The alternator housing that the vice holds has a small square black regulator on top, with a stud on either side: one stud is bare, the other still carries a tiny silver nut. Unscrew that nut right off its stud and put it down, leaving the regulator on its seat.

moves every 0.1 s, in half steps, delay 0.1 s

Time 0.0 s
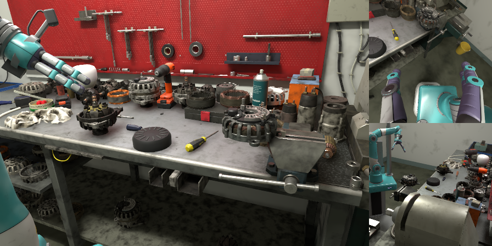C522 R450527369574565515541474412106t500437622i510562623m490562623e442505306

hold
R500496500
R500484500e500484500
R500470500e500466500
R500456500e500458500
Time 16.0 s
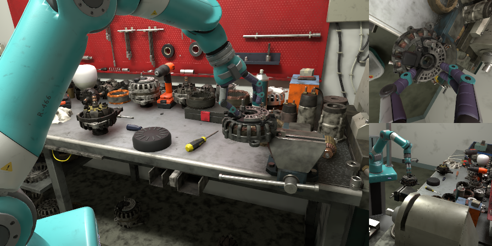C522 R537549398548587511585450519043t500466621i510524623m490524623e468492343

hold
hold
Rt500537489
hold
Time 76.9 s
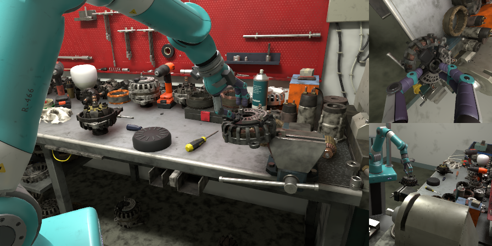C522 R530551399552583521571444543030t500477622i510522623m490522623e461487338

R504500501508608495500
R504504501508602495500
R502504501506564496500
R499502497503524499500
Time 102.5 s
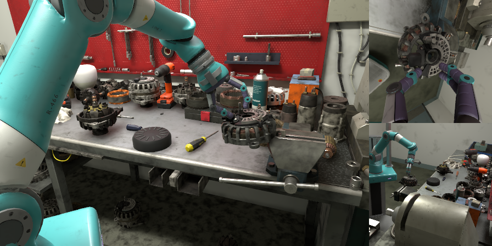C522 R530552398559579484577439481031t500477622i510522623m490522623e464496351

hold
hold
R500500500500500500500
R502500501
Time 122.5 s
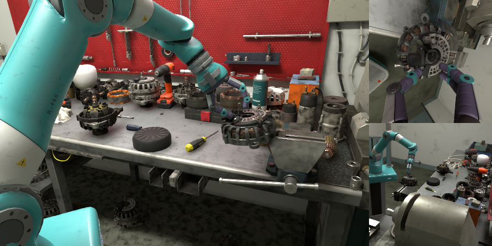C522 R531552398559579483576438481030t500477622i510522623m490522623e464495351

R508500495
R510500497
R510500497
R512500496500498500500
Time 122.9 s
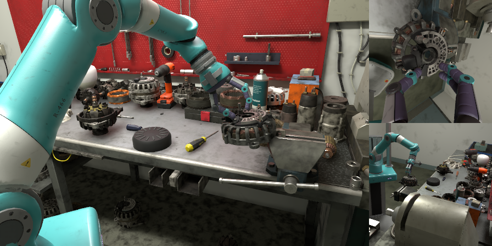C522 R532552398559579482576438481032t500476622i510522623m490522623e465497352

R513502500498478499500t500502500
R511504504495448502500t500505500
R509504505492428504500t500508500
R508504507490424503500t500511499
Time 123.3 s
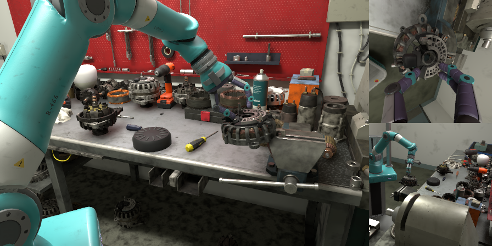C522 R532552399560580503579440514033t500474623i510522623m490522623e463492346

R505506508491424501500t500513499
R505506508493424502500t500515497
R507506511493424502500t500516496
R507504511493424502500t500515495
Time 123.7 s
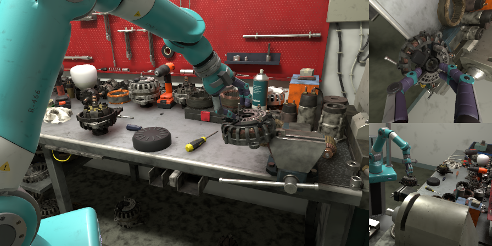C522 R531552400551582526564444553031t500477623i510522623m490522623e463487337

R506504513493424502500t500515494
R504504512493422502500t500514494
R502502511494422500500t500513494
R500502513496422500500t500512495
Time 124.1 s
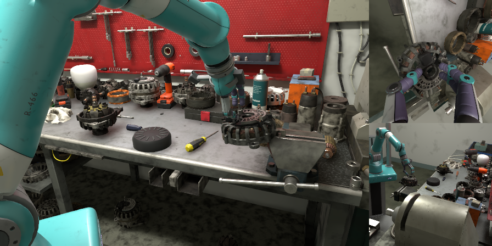C522 R530553401524586544520451585030t500478621i510522623m490522623e467488335

R498502512495424502500t500512496
R496502511495424502500t500512498
R495502509495424502500t500512499
R493502508495424502500t500512500
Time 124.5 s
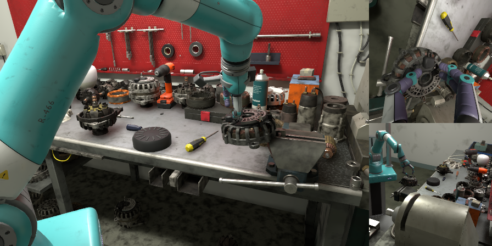C522 R528553401500589546479455587030t500477622i510522623m490522623e476494337

R495502507497446501500
R499504504500476500500t500512499
R500502500502498501500t500511498
R501498496504510500500t500509496
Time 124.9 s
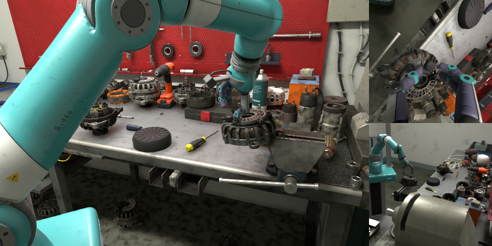C522 R528553400489590542460457581028t500480624i510522623m490522623e481498339

R502496494507540498500t500506495
R502494494510580495500t500501495
R502496494513598494500t500493500
R501496496512596496500t500492503
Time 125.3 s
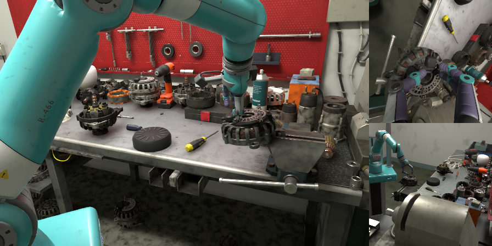C522 R529552399519586547509451587026t500482619i510522623m490522623e470489333

R501500498510592495500
R500500500510586495500t500497502
R499498502510582495500
R499500502510586497500
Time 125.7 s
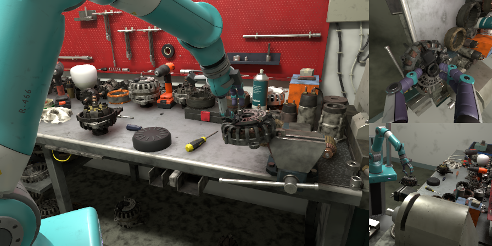C522 R529552399544583534551445566030t500477622i510522623m490522623e461485334

R499500502512592496500
R501498503511598493500
R504502500511604493500
R506504500511592493500
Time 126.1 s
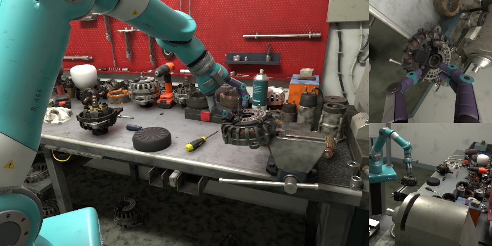C522 R530552399561579497579439504030t500477622i510522623m490522623e461490344

R504502500506550496500
R501500498503516499500
hold
hold
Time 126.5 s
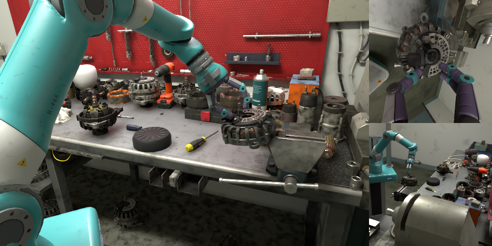C522 R530552398561579490578438492030t500477622i510522623m490522623e463494349

R504502501498498499500
R509502499498496499500
R509500499
R509500499
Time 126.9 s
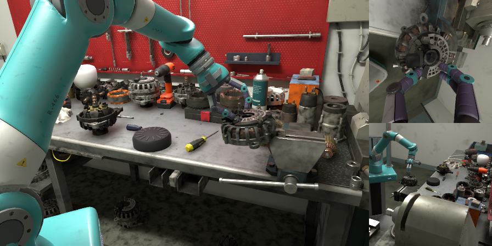C522 R531552398561578490578438494030t500477622i510522623m490522623e463494349

R511500498t500499500
R513500499500494500500
R512502502497470501500t500502500
R509504505493444502500t500506500
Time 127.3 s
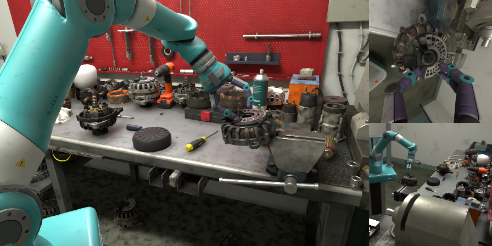C522 R532552399561579496579439501034t500473622i510522623m490522623e463493347

R506506507490432503500t500509500
R504506508490428503500t500513499
R505506508493428502500t500514498
R505504508493428502500t500515497
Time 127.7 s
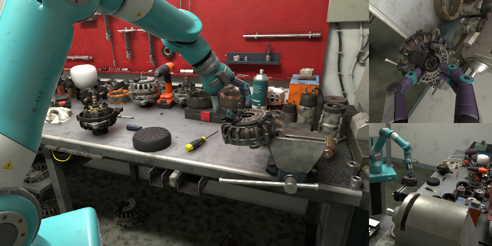C522 R531552400554581521569443544031t500476623i510522623m490522623e462488339

R505504510493428502500t500515496
R505504510493428502500t500515495
R505504510493428502500t500515494
R502504511494428500500t500514494
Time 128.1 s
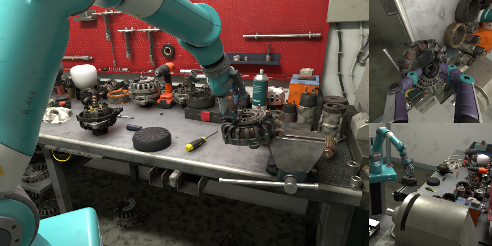C522 R530552401535585540538449577030t500478622i510522623m490522623e465487335

R502502511494426500500t500513494
R500502511495426502500t500512495
R498502512495428502500t500511496
R494502511495428502500t500510497
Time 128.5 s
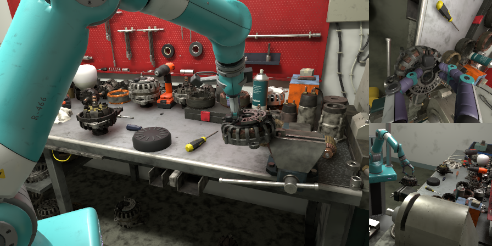C522 R529553401506588547488454588030t500478621i510522623m490522623e473491336

R493502508495428502500t500509499
R493504506494432504500t500509500
R496502505497456503500t500509501
R497502501t500508501
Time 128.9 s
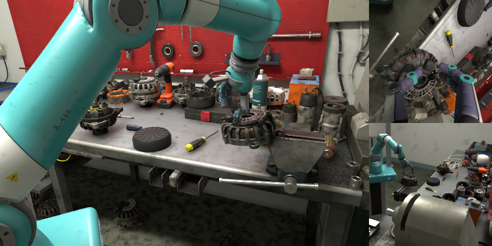C522 R528553401487590542457457579030t500478623i510522623m490522623e481499340

R499500497502502501500t500507500
R502496494503512499500t500505499
R502494494504518500500t500502498
R502492494504520500500t500498496
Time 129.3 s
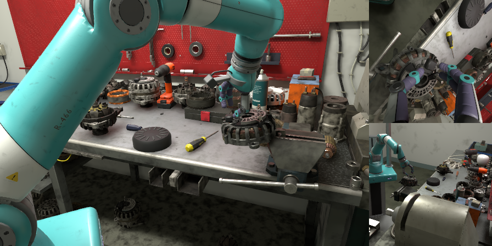C522 R528552400491589544462456581025t500483623i510522623m490522623e480496338

Rt500495499
R501500498500504500500
R502500501
Rt500498501
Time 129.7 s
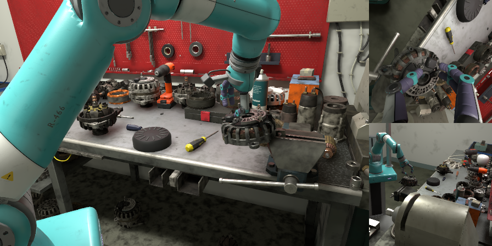C522 R529551399493589545466456583029t500478621i510522623m490522623e478495337

hold
R500500500500506500500t500490499i500513498m500513498
R500500500496536494500t500490494i500509486m500508486
R500500500492566488500t500494487i500507486
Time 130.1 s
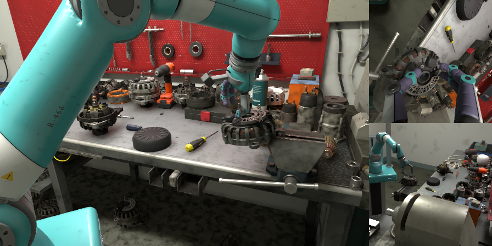C522 R529552399500590544476457587042t500471621i510528620m490528620e476493336

R499500497492582488500t500499488i500500489m500500489
R501500498490586492500i500494496m500495496
R501502498489586496500t500501496i500491499m500489499
R501504498490586498500t500501498i500487499m500488499
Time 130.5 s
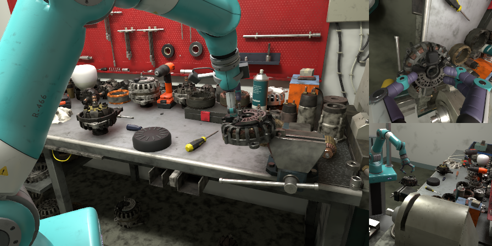C522 R530552399529592527530465589039t500471609i510524610m490524610e467489337

R501504498491586501500t500505500i500487500m500488500
R501504498490588503500t500512501i500494500m500495500
R501506498491588507500t500513500i500495500m500495500
R499508497494588511500t500511500i500497500m500496500
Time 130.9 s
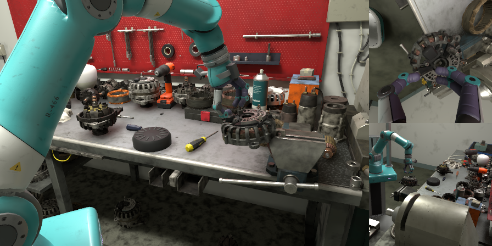C522 R530553398535594499579472554020t500480609i510514610m490515609e469495347

R498510499498588512500t500502499i500498499m500499499
R500510500500582513500t500498499i500496499m500496499
R500510500499550508500t500501500i500499500m500499500
Rt500500499m500500501
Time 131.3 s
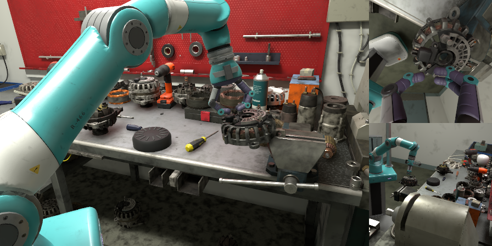C522 R529555397521596482598479505014t500483608i510511609m490511609e476508356

R499502497500502500500t500505498i500497499m500498499
Rt500504500i500501500m500500501
Rt500504499i500498499m500497499
Rt500502501i500501500m500501500
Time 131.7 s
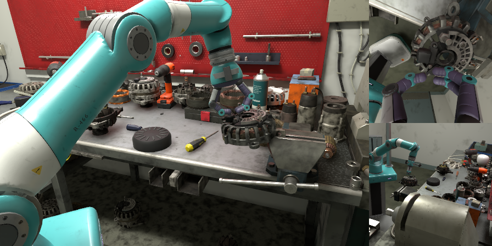C522 R529555397521596482598479504008t500488607i510510609m490510609e476508356

hold
R501508498t500500501
R503514499
R503514499
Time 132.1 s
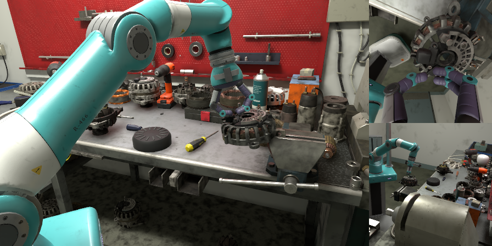C522 R530557397521596482598479504009t500488608i510511609m490511609e476508356

R503510499
R500508500
R500504500
R500502500
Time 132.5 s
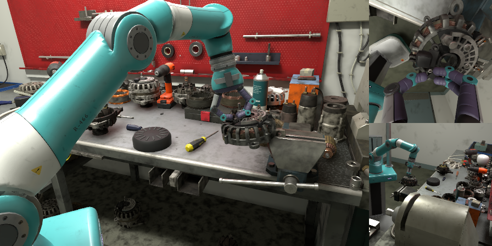C522 R530559397521596482598479504009t500488608i510511609m490511609e477507356

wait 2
Rt500504500i500496500m500496500
Rt500505500
Rt500505500i500495500m500495500
Rt500504500i500495500m500495500
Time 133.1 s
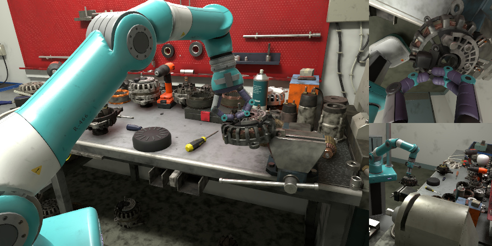C522 R530559397521596482598479504002t500491609i510508610m490508609e477507356

Rt500499500i500500499
Rt500501499i500498499m500499500
Rt500504496i500495496m500498498
Rt500508494i500493496m500496497
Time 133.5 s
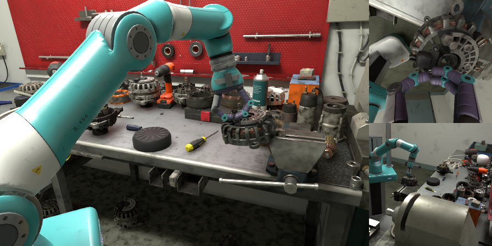C522 R530559397521596482598479504001t500491609i510508609m490505609e477507356

Rt500509493i500492495m500495496
Rt500509494i500491495
Rm500497499
Ri500490495
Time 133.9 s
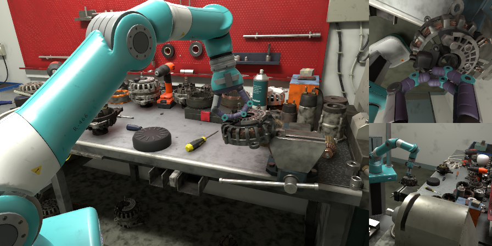C522 R530559397521596482598479504000t500492608i510509610m490501606e476507356

Rt500509494
hold
R500500500498494499500
R500500500498488499500
R502500501497486501500
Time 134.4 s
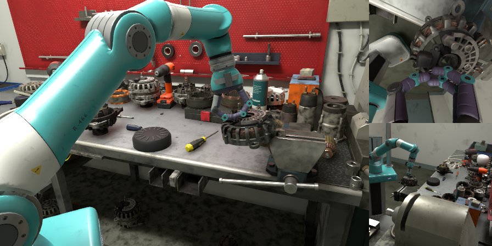C522 R530559397522596482597479508000t500492608i510509610m490501606e476507356

R502498501499488502500
R502498501500492500500
R500498500
hold
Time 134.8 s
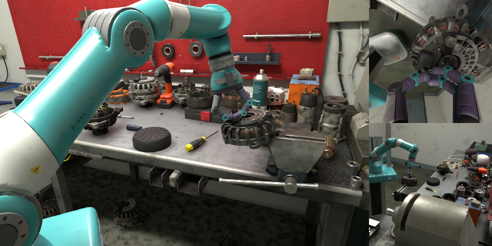C522 R530558397523596483597479514000t500492608i510509610m490501606e476506355

Rt500510494i500489494m500498499
hold
hold
hold
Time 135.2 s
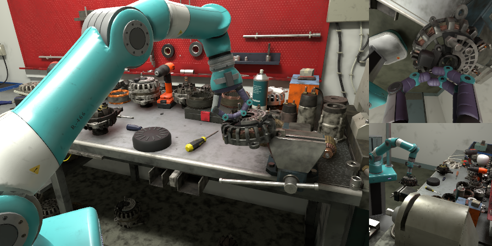C522 R530558397523596483597479514000t500493609i510509610m490501606e476506355

R500498500
hold
R500498500
R500498500i500487492
R500496500
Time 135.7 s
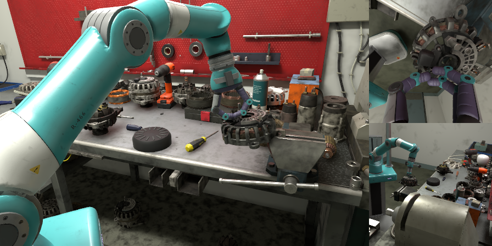C522 R530558397523596483597479514000t500493609i510510611m490501607e475506355

R500496500
R498494499
R498492499
R500490500
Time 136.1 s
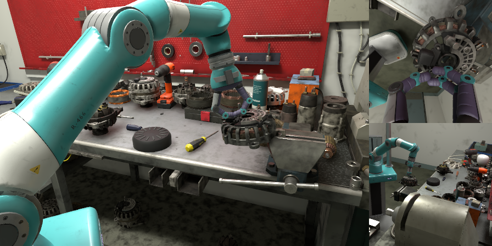C522 R529557397523596483597479514000t500493609i510510611m490501607e475506355

R499488502
R497488501
R498492499
hold
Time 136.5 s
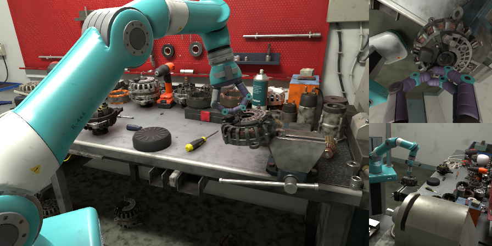C522 R529554397523596483597479514000t500493609i510510611m490501607e475506355

hold
hold
R490486511503486499500
R478472524508472496500
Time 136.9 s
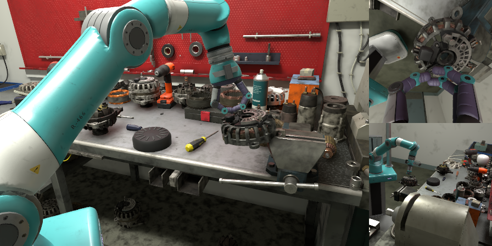C522 R528553398524596484596479518000t500493609i510510611m490501607e474505355

R474472531511466493500
R472478535509466493500
R473490539507466492500
R473502545507466492500
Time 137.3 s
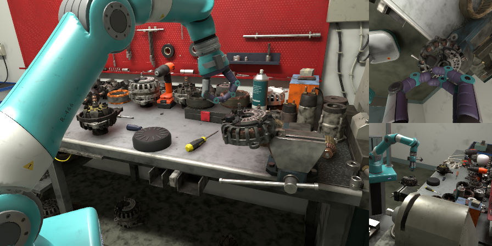C522 R522549407533595499585471543000t500493609i510510611m490501607e468499353

R474514548507464494500i500486491
R476524547505464493500
R478534547505466493500
R483540545502466494500
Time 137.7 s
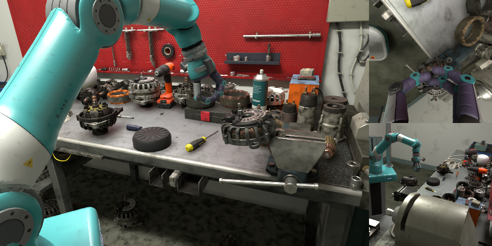C522 R517553417536593510572466560000t500493609i510509611m490501607e464498354

R489548541500464496500
R495556537497464497500
R500560530497464497500
R504564525494464498500
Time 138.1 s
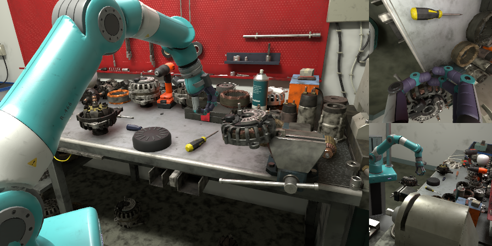C522 R516565425535592518552465578000t500493609i510509611m490501607e465502358

R506566517491466501500t500508495
R510568514490466505500
R508570512489468507500
R508572507486470508500
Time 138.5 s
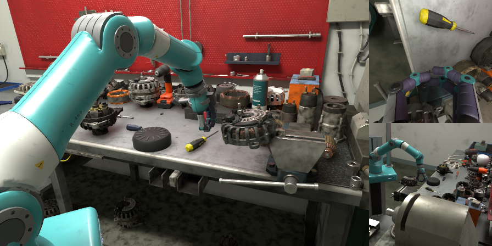C522 R517580429527594518531473591000t500493609i510509611m490501607e470510363

R509578505484476509500
R508576503483486511500
R504548501
R502516501
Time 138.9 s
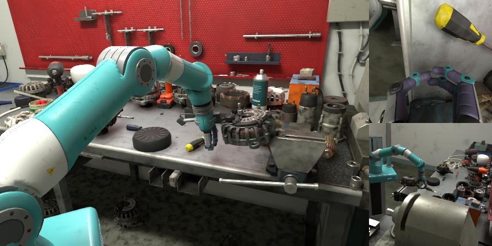C522 R519595429519598511521485597000t500493609i510509611m490501607e475523368

R501500498500500500500
hold
R500500500
R500502500
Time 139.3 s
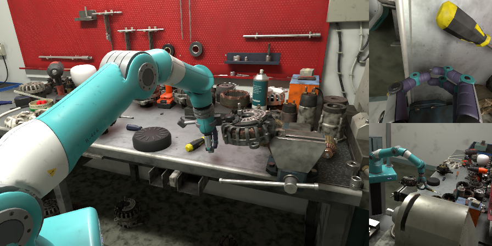C522 R519595429519598511521485597000t500493609i510509611m490501607e475523368

R500510500
R500522500
R500524500
R500518500
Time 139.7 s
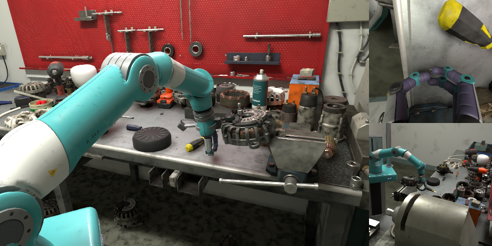C522 R519599429519598511521485597000t500493609i510509611m490501607e475525369

R500512500
R500508500
R500506500i500486490
hold
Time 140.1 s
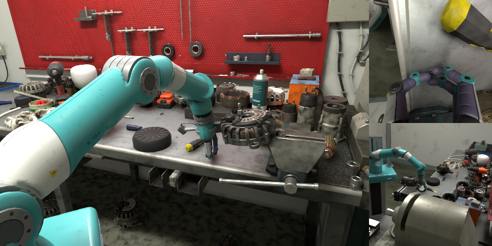C522 R519601429519598511521485597000t500493609i510509611m490501607e475526369

hold
hold
R500502500
R500504500
